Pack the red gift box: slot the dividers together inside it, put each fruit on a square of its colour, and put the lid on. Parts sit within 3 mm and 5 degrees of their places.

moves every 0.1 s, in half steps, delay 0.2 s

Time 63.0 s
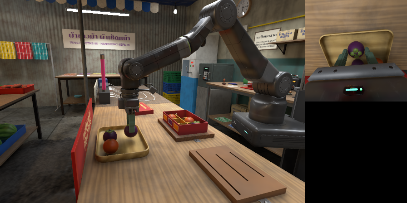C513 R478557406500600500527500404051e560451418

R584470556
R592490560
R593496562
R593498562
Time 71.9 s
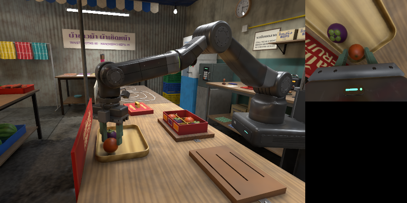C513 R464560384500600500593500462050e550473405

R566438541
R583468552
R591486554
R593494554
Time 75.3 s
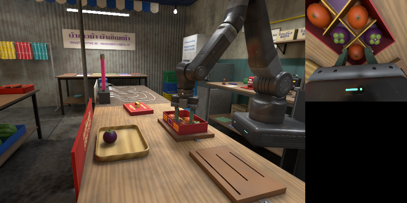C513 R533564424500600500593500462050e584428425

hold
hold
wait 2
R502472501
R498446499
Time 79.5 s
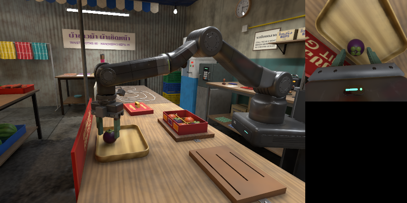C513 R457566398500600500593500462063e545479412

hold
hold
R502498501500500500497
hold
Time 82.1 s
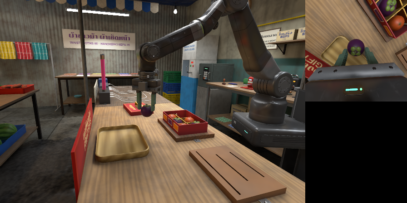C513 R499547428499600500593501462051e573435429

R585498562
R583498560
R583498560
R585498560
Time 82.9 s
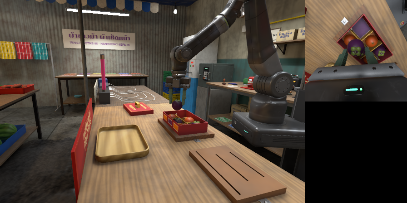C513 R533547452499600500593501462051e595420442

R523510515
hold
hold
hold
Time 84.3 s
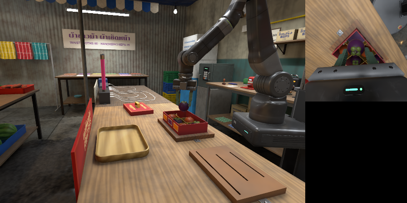C513 R539552456500600500593500462051e594421443

R502550501
R502542501
R502526501
R502512501500502500503
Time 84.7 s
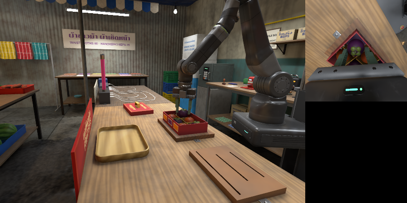C513 R539563456500600500593500462051e586425443

hold
hold
hold
hold
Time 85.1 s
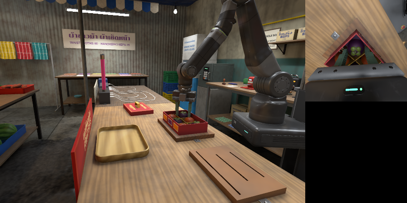C513 R539564456500600500592500461054e584426443

hold
R502470501
R497440503500498500500
R477434523499490502500
R453444545500482500500
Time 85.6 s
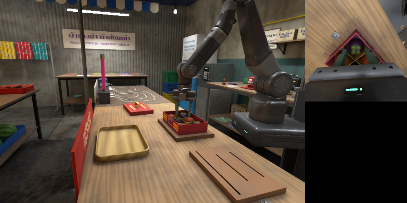C513 R539560456500600500592500461054e589423443

R431466562500476500500
R422486572500474500497
R419498576500472500500
R420500574500472500500
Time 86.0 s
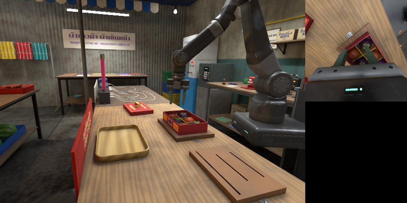C513 R527550467500600500597500475054e586425449

R420498574502472501500
R422498574501472502497
R422500572501472502500
R420500574500474500497
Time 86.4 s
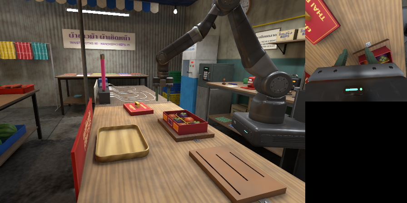C513 R507550486500600499600500499048e574434458

R420498574500474500500
R420500574501472502497
R422502572501472502500
R425504569499474502497
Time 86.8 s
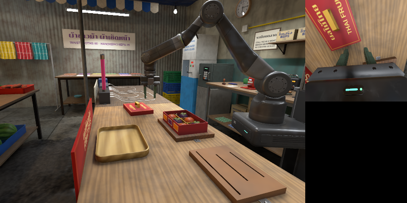C513 R491550501501600499598499518042e562447466

R440510554499478502500
R459514539502486501497
R481510518502494501500
hold
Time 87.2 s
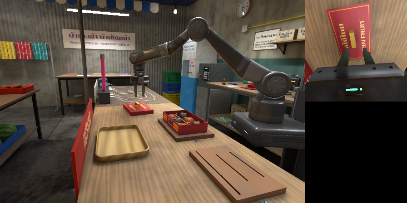C513 R477552514500600499594500535036e552462474

hold
R501496498
hold
R501502498
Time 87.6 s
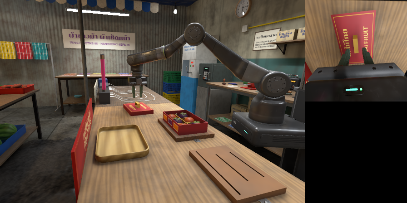C513 R475553516500600500593500536036e552463474

R502516499
R502532499
R502546499
R502550499
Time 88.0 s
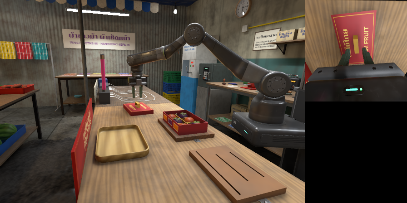C513 R475557516500600500593500536036e551464474

R502542499
R502532499
R502516499
hold
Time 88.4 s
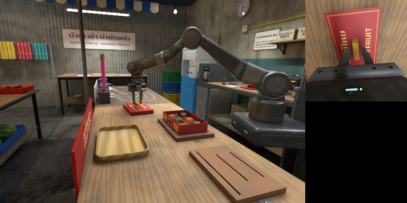C513 R475566516501600500593500536036e548468475

hold
R501498498499498502477
hold
hold
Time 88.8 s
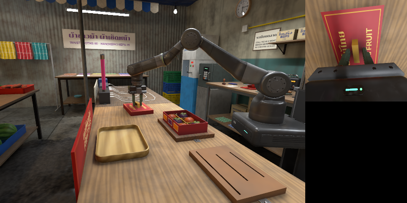C513 R475567516500600500593500537036e548468475

hold
hold
hold
hold
hold
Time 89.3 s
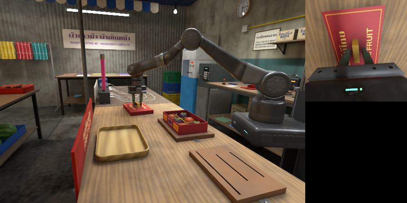C513 R475567516500600499593501537019e548468475

R502498499502500501496
hold
hold
hold
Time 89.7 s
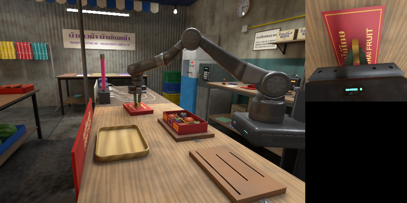C513 R475567516500600500593501537015e549468475

hold
hold
R502498499
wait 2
R501470498
R503440497
R509416490500500500500
R518412478
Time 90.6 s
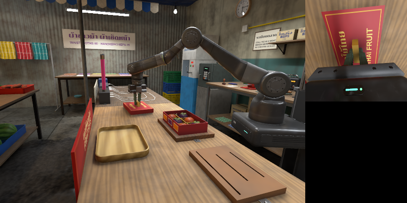C513 R475559515499600500593500537015e550465474

R537430456500502500500
R553456434500504500500
R563478422
R567492421499504498500
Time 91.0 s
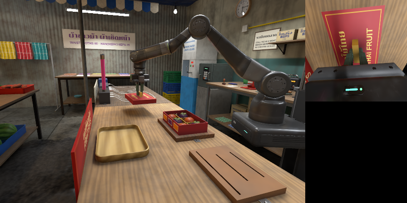C513 R482547507499600500593501536015e559450468

R567498421
R568498419500502500500
R568498419500504500500
R567498421
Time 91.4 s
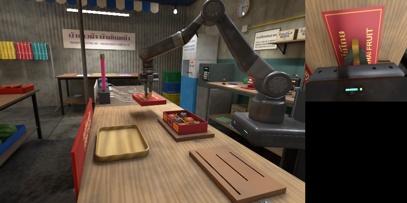C513 R497546489500600500594500534015e569438459

R567498421500502500500
R567498421500504500500
R567498421
R567498421498502499500
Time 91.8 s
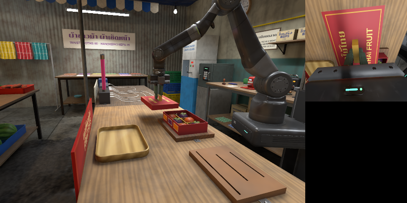C513 R511546471499600500595501531015e580429450

R566498418498504499500
R565500420
R567502421501502498500
R564504426500504500500
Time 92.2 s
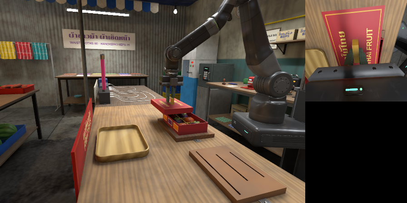C513 R527546451499600500596500529015e591422442

R551510443
R533516463
R515512481
hold
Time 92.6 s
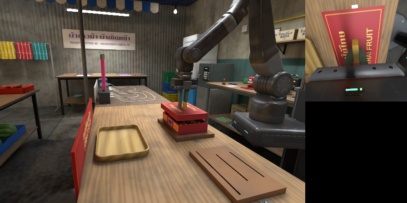C513 R536548441499600500596501527015e597420437

hold
hold
hold
hold
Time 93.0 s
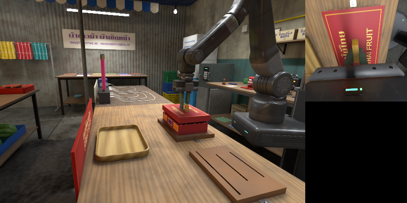C513 R536549440500600500596500527015e597420436

hold
R501500502
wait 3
R500508500
R500518500
R502522501
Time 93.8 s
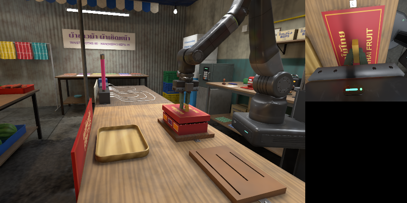C513 R536550440499600500596501527015e596420436

R502522501
R502522501
R502520501
R502514501
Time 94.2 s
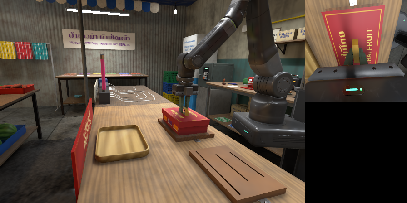C513 R536556440500600500596500527015e592422435

R502508501500500500521
hold
hold
hold
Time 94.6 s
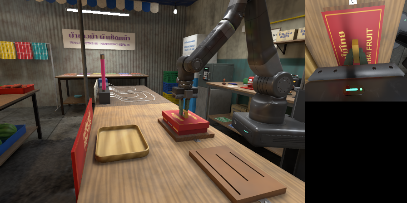C513 R536557440500600500596500527028e590423435

hold
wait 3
R502478501
R502454501
R506434500
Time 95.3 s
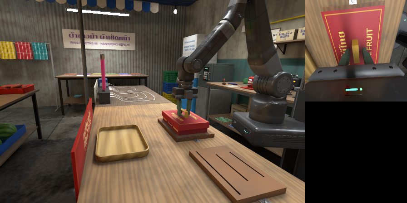C513 R536557440500600500596500527036e591423435

R510422501
R516416502
R522422502
R522440502
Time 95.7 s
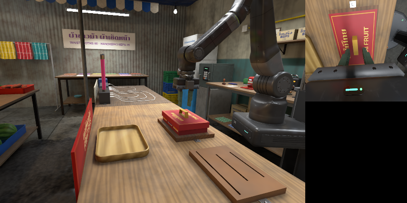C513 R538540440499600500596501527036e605417438

R516458502
R508478500
hold
hold
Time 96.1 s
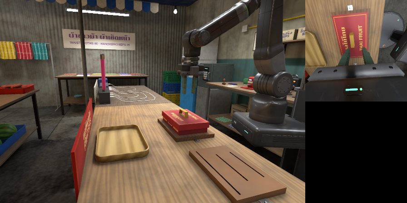C513 R541530440499600500596501527036e614414440

hold
hold
hold
hold
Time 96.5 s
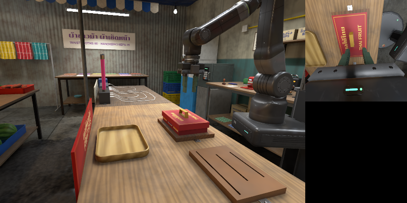C513 R541530440500600500596500527036e614414440

hold
hold
hold
hold
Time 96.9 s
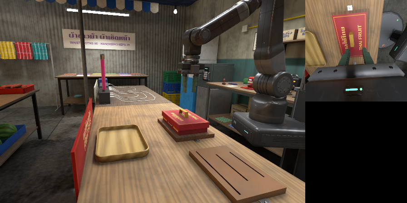C513 R541530440500600500596500527036e614414440

hold
hold
hold
hold
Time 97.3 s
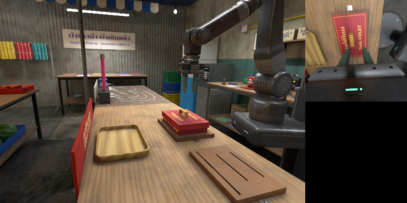C513 R541530440500600500596500527036e614414440

done
